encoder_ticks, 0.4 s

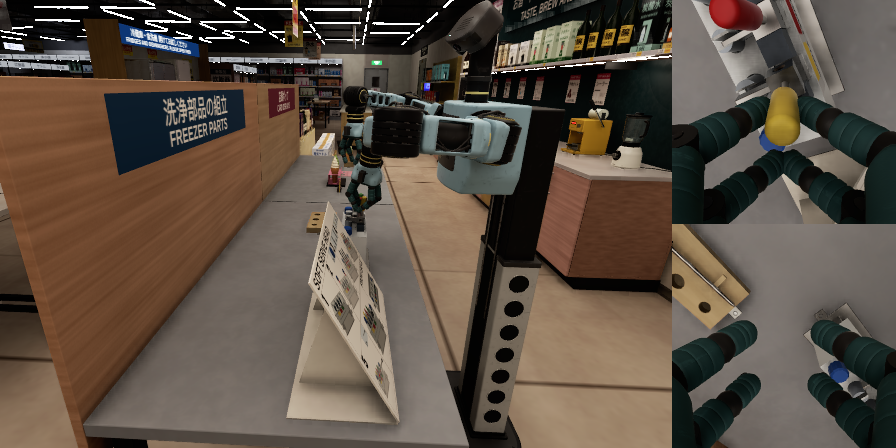R joints 113 74 -100 125 -78 96 91, 381 -278 1121, 0 0 -100, -76 65 0, 30, tips 19 -23 131, 19 23 131, -19 23 131, -19 -23 131. L joints 98 37 -99 129 -97 73 -113, 358 36 1042, 14 -18 -97, -88 42 -21, 9, tips 19 12 130, 19 -13 130, -19 -5 130, -19 5 130. Torso joints 777. Base. Camera 387 1110 1375, 4 -94 -34, -100 -5 2
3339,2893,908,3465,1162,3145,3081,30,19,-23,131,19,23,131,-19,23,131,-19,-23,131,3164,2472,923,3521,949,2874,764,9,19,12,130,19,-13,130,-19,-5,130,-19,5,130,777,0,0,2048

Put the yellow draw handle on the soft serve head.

3339,2893,907,3465,1162,3145,3080,30,19,-23,131,19,24,131,-19,22,131,-19,-23,131,3177,2385,912,3474,963,2933,798,0,19,-13,116,18,29,96,-19,32,99,-19,-32,98,777,0,0,2048
